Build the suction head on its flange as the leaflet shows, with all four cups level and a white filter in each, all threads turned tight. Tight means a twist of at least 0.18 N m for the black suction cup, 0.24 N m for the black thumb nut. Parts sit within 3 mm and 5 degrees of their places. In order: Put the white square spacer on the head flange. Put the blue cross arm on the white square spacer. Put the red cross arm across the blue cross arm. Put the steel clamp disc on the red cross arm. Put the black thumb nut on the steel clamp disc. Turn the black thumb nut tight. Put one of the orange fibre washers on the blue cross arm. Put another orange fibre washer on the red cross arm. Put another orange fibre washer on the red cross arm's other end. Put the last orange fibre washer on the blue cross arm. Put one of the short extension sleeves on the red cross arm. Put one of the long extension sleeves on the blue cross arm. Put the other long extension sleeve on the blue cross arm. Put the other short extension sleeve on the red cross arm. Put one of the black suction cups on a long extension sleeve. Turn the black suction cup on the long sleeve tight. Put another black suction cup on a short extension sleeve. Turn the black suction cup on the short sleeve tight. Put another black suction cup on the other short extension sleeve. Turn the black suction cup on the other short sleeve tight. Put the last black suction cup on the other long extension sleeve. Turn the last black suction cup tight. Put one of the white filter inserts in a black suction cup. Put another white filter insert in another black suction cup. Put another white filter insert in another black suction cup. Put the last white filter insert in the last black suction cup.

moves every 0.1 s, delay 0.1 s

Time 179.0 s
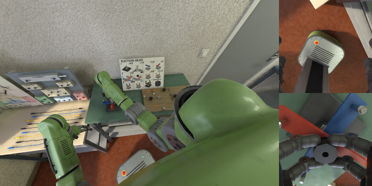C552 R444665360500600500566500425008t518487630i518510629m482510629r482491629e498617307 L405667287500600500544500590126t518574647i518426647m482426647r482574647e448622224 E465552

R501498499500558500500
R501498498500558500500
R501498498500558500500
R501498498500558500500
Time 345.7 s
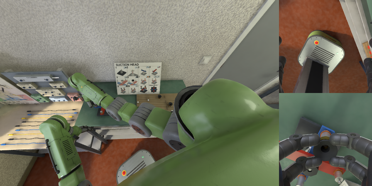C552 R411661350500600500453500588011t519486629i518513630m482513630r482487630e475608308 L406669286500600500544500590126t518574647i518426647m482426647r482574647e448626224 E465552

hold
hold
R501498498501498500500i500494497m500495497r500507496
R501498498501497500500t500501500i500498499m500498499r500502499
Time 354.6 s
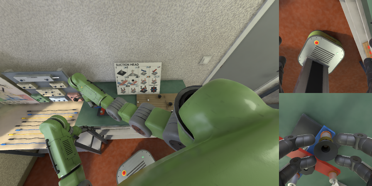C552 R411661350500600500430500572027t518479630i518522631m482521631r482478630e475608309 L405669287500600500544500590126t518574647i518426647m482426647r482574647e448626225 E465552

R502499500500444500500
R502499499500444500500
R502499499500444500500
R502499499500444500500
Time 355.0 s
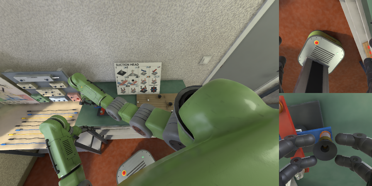C552 R411661350500600500400500501026t518479630i518521630m482521631r482479630e475607309 L405669287500600500544500590126t518574647i518426647m482426647r482574647e447626225 E465552

R502499500500444500500
R501499500500444500500
R501499499500444500500
R501499499500445500500
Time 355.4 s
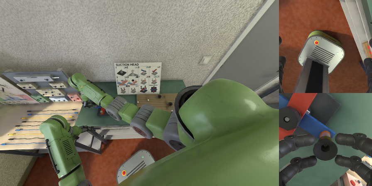C552 R411661350500600500430500428026t518479630i518521630m482521631r482479630e475606309 L405669287500600500544500590126t518574647i518426647m482426647r482574647e447626225 E465552

R502499499500445500500
R502499499500444500500
R502499499500444500500
R502499499500444500500
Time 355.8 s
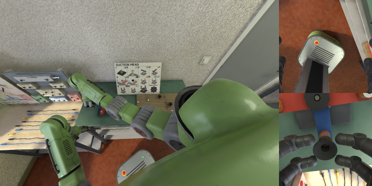C552 R411661350500600500503500400026t518479630i518521630m482521631r482479630e476605308 L405669287500600500544500590126t518574647i518426647m482426647r482574647e447626225 E465552

R501499500500444500500
R501499500500444500500
R501499499500444501500
R502499499500444501500
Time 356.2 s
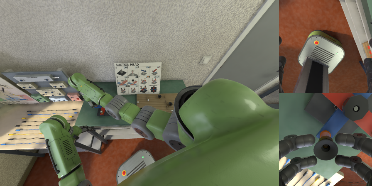C552 R411661350500600500574500433026t518479630i518521630m482521631r482479630e475603308 L405669287500600500544500590126t518574647i518426647m482426647r482574647e447626225 E465552

R502499499500445500500
R501499500500445500500
R501499499500444500500
R502499500500444500500
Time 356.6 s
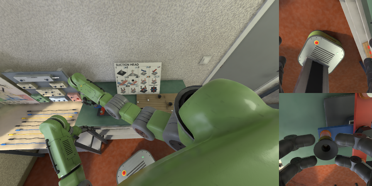C552 R410661350500600500600500505026t518479630i518521630m482521631r482479630e476601308 L405669287500600500544500590126t518574647i518426647m482426647r482574647e447626225 E465552

R502499500500444501500
R502499499500444501500
R502499499500444500500
R501499499500445500500
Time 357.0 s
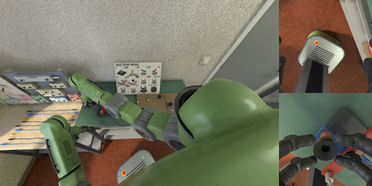C552 R411661350500600500565500576026t518479630i518521630m482521631r482479630e476599308 L405669287500600500544500590126t518574647i518426647m482426647r482574647e447626225 E465552

R501499500500448500500
R501499499500466500500
hold
hold
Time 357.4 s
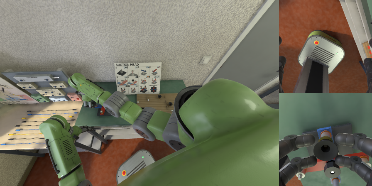C552 R411661350500600500511500599026t518479630i518521630m482521631r482479630e476596308 L405669287500600500544500590126t518574647i518426647m482426647r482574647e448626225 E465552

hold
Rt500505500i500495500m500495500r500505500
R502500499500502500500
R502500500500503500500i500495500m500495500r500505500
R502499500500503500500t500503500i500495500m500495500r500505500
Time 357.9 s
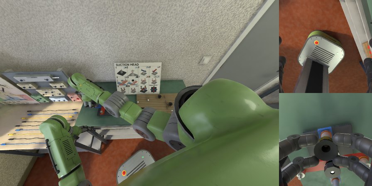C552 R411661350500600500513500599017t518483630i518517630m482518631r482483630e476596308 L405669287500600500544500590126t518574647i518426647m482426647r482574647e447626225 E465552

R501499499500503500500i500495500m500494499r500505500
R501499499500507500500t500498500i500499500m500499499r500501500
R502499499500525501500t500500498i500497497m500496497r500503497
R502499499500544501500t500503497i500494496m500493495r500506496
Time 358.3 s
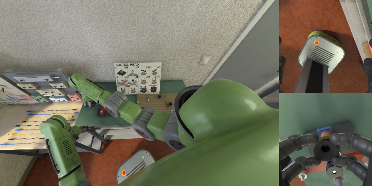C552 R411661350500600500522500598015t518483631i518514631m482516631r482485631e476596308 L405669287500600500544500590126t518574647i518426647m482426647r482574647e447626225 E465552

R501499499500555500500t500505498i500492496m500491496r500508496
R501498499500558500500i500492497m500492497r500508497
R501498499501558500500t500504499i500492497m500491497r500508497
R501498499500558500500i500492496m500491496r500509496
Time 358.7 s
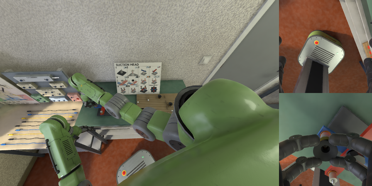C552 R411661350500600500584500554011t518486629i518512630m482513630r482487630e476599308 L406669287500600500544500590126t518574647i518426647m482426647r482574647e448626224 E465552

R501498499500558500500t500505498i500491496m500491496r500510496
R501498499500558500500
R501498499500558500500m500491496
R501498499500558500500r500510495
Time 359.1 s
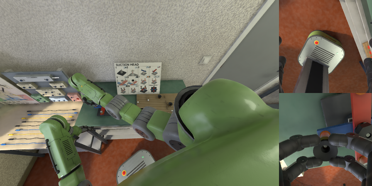C552 R411661350500600500597500474010t518486630i518512630m482513630r482488630e476602308 L405669287500600500544500590126t518574647i518426647m482426647r482574647e448626224 E465552

R501498499500558499500i500491495
R501498499500557499500
R501498499500557500500
R501498499500558500500t500506497i500490495m500490495
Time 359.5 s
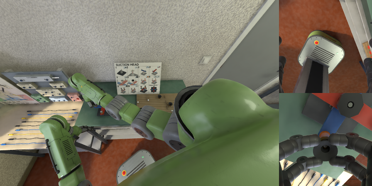C552 R411661350500600500546500411010t518486630i518512630m482512630r482488630e476604308 L405669287500600500544500590126t518574647i518426647m482426647r482574647e447626224 E465552

R501498499500558500500
R501498499500558500500
R501498499500558500500
R501498499500557500500
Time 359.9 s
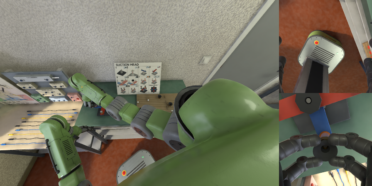C552 R411661350500600500466500406009t518486630i518511630m482512630r482488630e476606308 L405669287500600500544500590126t518574647i518426647m482426647r482574647e447626224 E465552

R501498499500551500500
R501498499500546500500
R502498498500543500500
R502497498500542500500
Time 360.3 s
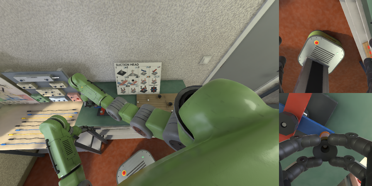C552 R411661350500600500413500451008t518486630i518511630m482512630r482488630e476607308 L406669287500600500544500590126t518574647i518426647m482426647r482574647e448626224 E465552

R502497498500542500500
R502497498500542500500
R502497498500542500500
R502497498500542500500
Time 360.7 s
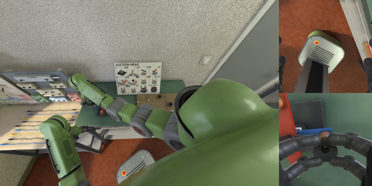C552 R411662350500600500400500509007t518487630i518510630m482512630r482489630e476608308 L406669286500600500544500590126t518574647i518426647m482426647r482574647e448626224 E465552

R501497498500543500500
R501496497500541500500
R502496497500532500500
R502496498501522500500
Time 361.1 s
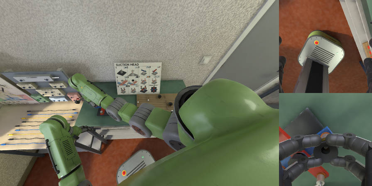C552 R411662349500600499421501561003t518489629i518507629m482513631r482489630e476608308 L406669286500600500544500590126t518574647i518426647m482426647r482574647e448626224 E465552

R502495499501516501500
R502495499500515501500t501504499i500494497m500488495r500509495
R503498498500500500500
hold
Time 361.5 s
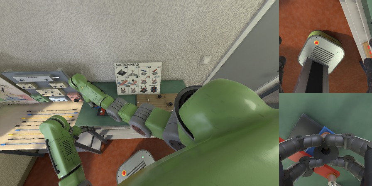C552 R411662349500600499435501576000t518490629i518506629m482511631r482492630e476609308 L406669286500600500544500590126t518574647i518426647m482426647r482574647e448626224 E465552

hold
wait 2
R502498499
hold
hold
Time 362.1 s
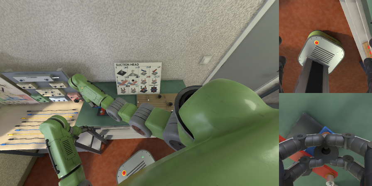C552 R411662349501600500431501572000t519491629i518507629m482510631r482492630e476608308 L406669286500600500544500590126t518574647i518426647m482426647r482574647e448626224 E465552

hold
hold
R502499499
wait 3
R502498498
R502497498501500501500t500498500i500500499m500497497r500501498
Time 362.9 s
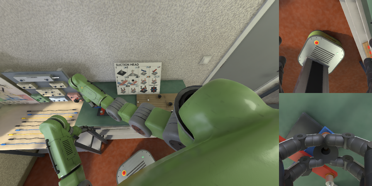C552 R411662350501600500431501572000t519491629i518507629m482510631r482492630e475608308 L406669287500600500544500590126t518574647i518426647m482426647r482574647e448626224 E465552

Rt500492502i500509501m500506499r500492500
Rt500488503i500514502m500510500r500488501
Rt499490502i500514501m500510500r500487501
Rt499495500i500510500m500508500r500491500
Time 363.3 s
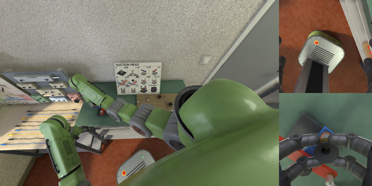C552 R411662349500600500431500572014t519484631i518514630m482515630r482485630e476609308 L406669286500600500544500590126t518574647i518426647m482426647r482574647e448626224 E465552

R502500499i500503500m500504500r500497500
Rm500501500
R502496500i500499500m500499500r500501500
R503488500499500500500
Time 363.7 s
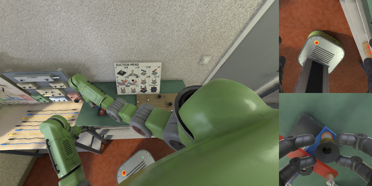C552 R411662350500600501431499572027t518479631i518522631m482522631r482478631e476609308 L405669287500600500544500590126t518574647i518426647m482426647r482574647e447626225 E465552

R511483502499497500500t500499500i500501500m500501500r500499500
R523483504499492500500m500501500r500499500
R535488506500487500500
R543493508500483500500
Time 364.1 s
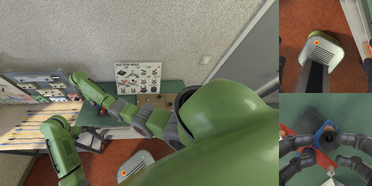C552 R415656351500600500427500569028t518478631i518522631m482522631r482478631e478610309 L406669287500600500544500590126t518574647i518426647m482426647r482574647e448626225 E465552

R548498510500481499500
R549501511500481499500
R549503510500481499500
R549504510499481499500
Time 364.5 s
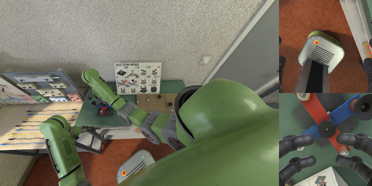C552 R433655355499600500412499548029t518478631i518523631m482523631r482477631e490618308 L405669287500600500544500590126t518574647i518426647m482426647r482574647e447626225 E465552

R548505509499481499500
R548506510500480499500
R549506510500480499500
R549506510500481499500
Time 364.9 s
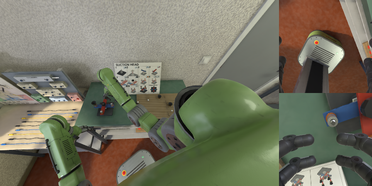C552 R452657359499600500403499523029t518478631i518523631m482523631r482477631e502622306 L405669287500600500544500590126t518574647i518426647m482426647r482574647e447626225 E465552

R549506510500481499500
R549506510500481499500
R548505510500481499500
R547505509500481499500
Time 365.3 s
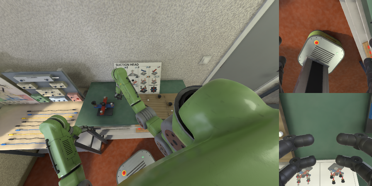C552 R472659363499600500400499495029t518478631i518523631m482523631r482477631e513623303 L405669287500600500544500590126t518574647i518426647m482426647r482574647e447626225 E465552

R547505509500481499500
R548506509500481499500
R548506510500481499500
R548505510500481499500
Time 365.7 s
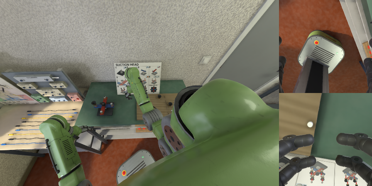C552 R492662368499600499405499468029t518478631i518523631m482523631r482477631e522624301 L405669287500600500544500590126t518574647i518426647m482426647r482574647e447626225 E465552

R547505509500481499500
R547505509501481499500
R547505510501482499500
R548505509500482499500
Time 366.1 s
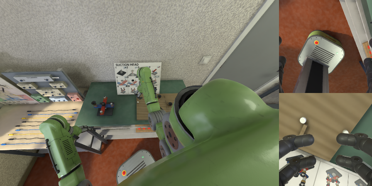C552 R511664372499600499418499443029t518478631i518523631m482523631r482477631e528623300 L405669287500600500544500590126t518574647i518426647m482426647r482574647e447626225 E465552

R547506509500481500500
R547506509501481500500
R546507509501481499500
R545508509501482499500
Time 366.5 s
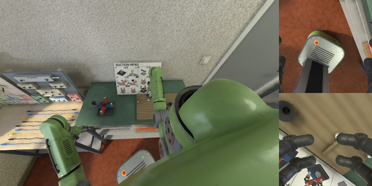C552 R531667376499600499436499423029t518478631i518523631m482523631r482477631e534622302 L405669287500600500544500590126t518574647i518426647m482426647r482574647e447626225 E465552

R539509508500484499500
R529510505500489499500
R517508502501493499500
R507504500
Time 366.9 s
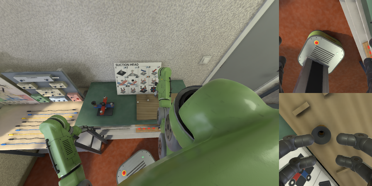C552 R547671380500600499454499411029t518478631i518523631m482523631r482477631e539622305 L405669287500600500544500590126t518574647i518426647m482426647r482574647e447626225 E465552

hold
hold
hold
Re500478499
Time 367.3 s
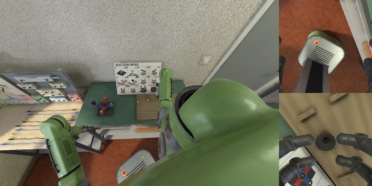C552 R549673380500600500457500410029t518478631i518523631m482523631r482477631e540622305 L405669287500600500544500590126t518574647i518426647m482426647r482574647e447626225 E465552

R499499499
R498499499
hold
hold
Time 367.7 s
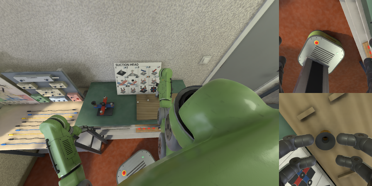C552 R548672380500600500457500410029t518478631i518523631m482523631r482477631e539622305 L405669287500600500544500590126t518574647i518426647m482426647r482574647e447626225 E465552

hold
R500505498
R501511498
R501513498
R501511499
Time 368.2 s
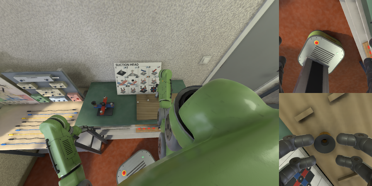C552 R548676380500600500457500410029t518478631i518523631m482523631r482477631e539623304 L405669287500600500544500590126t518574647i518426647m482426647r482574647e447626225 E465552

R500508499
R500506499
hold
hold
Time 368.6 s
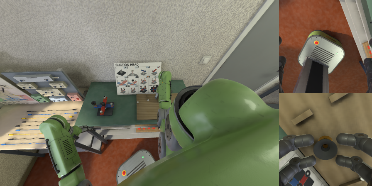C552 R548679380500600500457500410029t518478631i518523631m482523631r482477631e539625304 L405669287500600500544500590126t518574647i518426647m482426647r482574647e447626225 E465552

hold
Rt500505500i500495500m500495500r500505500
hold
Rt500505500i500495500m500495500r500505500
Ri500495500m500495500r500505500
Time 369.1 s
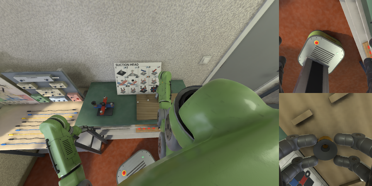C552 R548679380500600500457500410021t518482631i518519631m482519631r482481631e539625304 L405669287500600500544500590126t518574647i518426647m482426647r482574647e447626225 E465552

Rt500502500i500495500m500495500r500505500
Rt500502500i500495500m500495500r500505500
Rt500498500i500498500m500501500r500500499
Rt500500499i500497498m500497498r500503498
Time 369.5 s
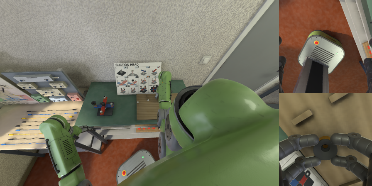C552 R548679380500600500457500410015t518484631i518514631m482515631r482485631e539625304 L405669287500600500544500590126t518574647i518426647m482426647r482574647e447626225 E465552

Rt500503497i500494496m500493496r500507496
Ri500494496
hold
Ri500495498
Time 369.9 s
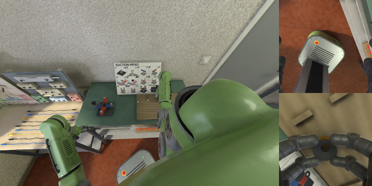C552 R548679380500600500457500410013t518484629i518513629m482514630r482486630e539625304 L405669287500600500544500590126t518574647i518426647m482426647r482574647e447626225 E465552

Rt500501500i500498500m500497499r500504498
hold
hold
R497491498500499500500i500497498
